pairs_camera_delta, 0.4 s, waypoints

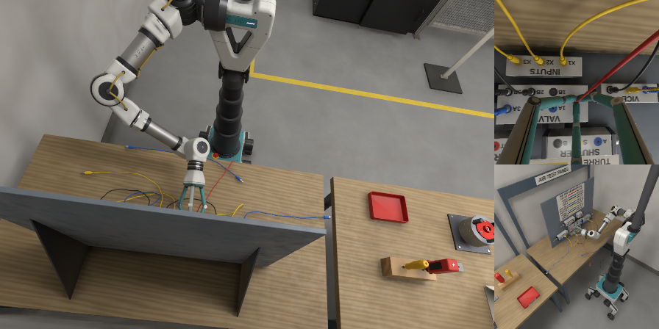R -210 223 1012, -6 98 -18, 92 -1 -39, 4, tips 0 -7 198, 7 3 197, -10 5 198. Base. Camera 1964, 13 -44 -89

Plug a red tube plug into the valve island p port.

position x=+0 y=+1 z=+1 rotation rx=+0.1 ry=+0.0 rz=+0.0 grip=+1 thumb thumb_x=+0 thumb_y=+14 thumb_z=-4 index index_x=-17 index_y=-9 index_z=-8 middle middle_x=+17 middle_y=-9 middle_z=-8 | base forward=+0 left=+0 turn_left=+0.0
